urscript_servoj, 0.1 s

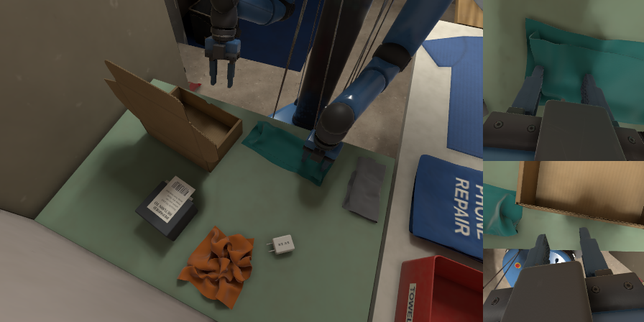R joints 13 -13 137 11 -101 -21, 404 -249 151, 42 10 -90, 22 -98 0, 44. L joints -15 8 94 0 -102 10, 471 112 16, 0 0 -100, -9 -100 0, 54. Torso joints 703. Base. Camera 889 78 702, -41 -23 -88, -45 89 -2
servoj([0.2298, -0.2285, 2.3944, 0.1922, -1.7609, -0.3711]) # right
rq_move(137) # right
servoj([-0.2601, 0.1376, 1.6337, -0.0003, -1.7746, 0.1660]) # left
rq_move(108) # left
set_torso([0.703])
set_base([0.000, 0.000, 0.0000])

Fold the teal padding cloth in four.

servoj([-0.2492, 0.1354, 1.6326, -0.0004, -1.7713, 0.1551]) # left
set_base([0.000, 0.000, -0.0002])
